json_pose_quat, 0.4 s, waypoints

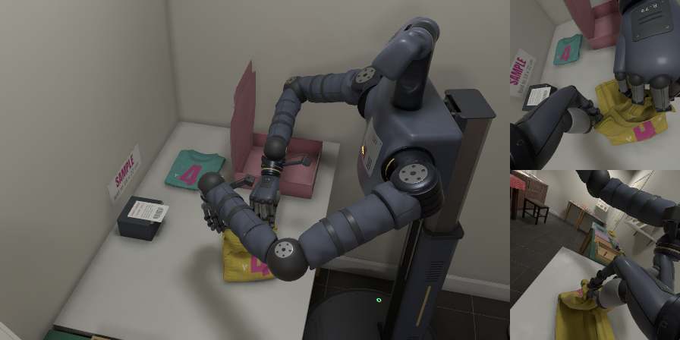R 382 9 161, -2 37 -93, 39 86 34, 0, tips 15 37 124, 22 50 126, 9 52 126, -12 47 121, -28 49 109. L 506 12 152, -21 23 -95, -18 95 27, 0, tips 12 -47 123, 22 -48 125, 1 -53 126, -13 -47 121, -28 -49 109. Base. Camera 475 1112 1264, -3 -77 -63, -100 4 0
{"right": {"position": [0.382, 0.009, 0.161], "rotation": [0.046, -0.192, -0.963, -0.185], "gripper": 0.000, "thumb": [0.015, 0.037, 0.124], "index": [0.022, 0.050, 0.126], "middle": [0.009, 0.052, 0.126], "ring": [-0.012, 0.047, 0.121], "little": [-0.028, 0.049, 0.109]}, "left": {"position": [0.506, 0.012, 0.152], "rotation": [0.091, 0.104, -0.982, -0.129], "gripper": 0.000, "thumb": [0.012, -0.047, 0.123], "index": [0.022, -0.048, 0.125], "middle": [0.001, -0.053, 0.126], "ring": [-0.013, -0.047, 0.121], "little": [-0.028, -0.049, 0.109]}, "base": [0.000, 0.000, 0.000]}

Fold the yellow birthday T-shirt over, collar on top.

{"right": {"position": [0.380, 0.037, 0.161], "rotation": [0.052, -0.156, -0.969, -0.183], "thumb": [0.021, 0.076, 0.103], "index": [0.018, 0.025, 0.112], "middle": [0.005, 0.038, 0.119], "ring": [-0.012, 0.048, 0.121]}, "left": {"position": [0.503, 0.049, 0.153], "rotation": [0.098, 0.141, -0.977, -0.125], "thumb": [0.020, -0.082, 0.101], "index": [0.018, -0.026, 0.113], "middle": [0.005, -0.040, 0.119], "ring": [-0.013, -0.048, 0.121], "little": [-0.028, -0.050, 0.109]}, "base": [0.000, 0.000, -0.073]}
